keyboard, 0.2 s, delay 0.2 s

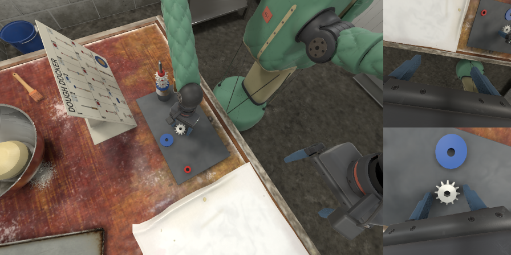R 8 709 268, -13 97 -22, -86 0 52, 68. L 274 358 17, 0 100 0, -43 0 90, 110. Camera 737, 7 93 36, 100 -8 0

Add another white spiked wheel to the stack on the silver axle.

R> a1 x24
